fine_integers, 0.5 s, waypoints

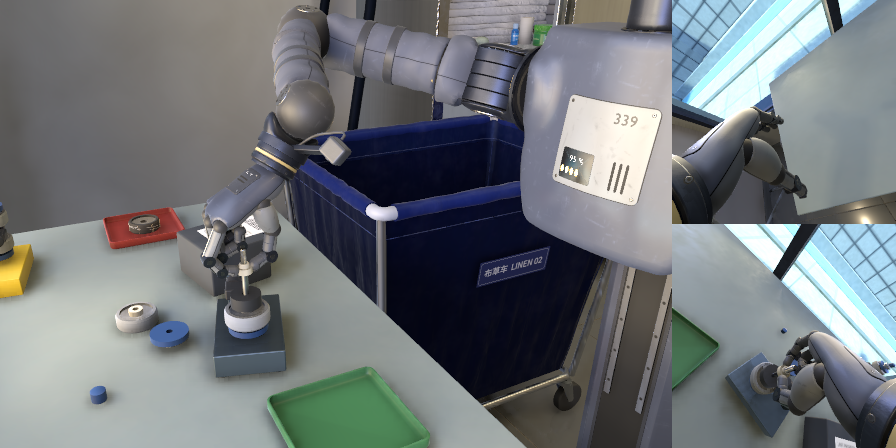R 525 -194 118, 0 0 -100, 100 2 0, 7, tips 17 31 107, 18 61 108, 6 45 64, -10 42 57, -22 41 52. L 466 362 229, 0 0 -100, -100 0 0, 96, tips 15 12 123, 21 -106 124, 4 -106 125, -13 -107 122, -28 -104 102. Base. Camera 764 430 465, -48 -79 -39, -85 52 -1
52545,-19374,11846,22000,22404,-14,656,1700,3118,10702,1813,6085,10774,634,4463,6392,-1043,4232,5700,-2170,4090,5202,46607,36239,22908,22216,-22206,-8,9600,1504,1198,12309,2111,-10566,12424,402,-10620,12530,-1256,-10690,12154,-2816,-10437,10222,0,0,0

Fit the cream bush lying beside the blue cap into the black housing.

52519,-19381,8875,21997,22406,-38,0,1686,3378,10615,1893,5632,10566,635,4448,6463,-1062,4255,5665,-2123,4067,5243,46617,36254,22905,22219,-22207,-5,9600,1503,1198,12309,2111,-10566,12424,402,-10620,12530,-1256,-10690,12154,-2816,-10437,10222,4,1,4
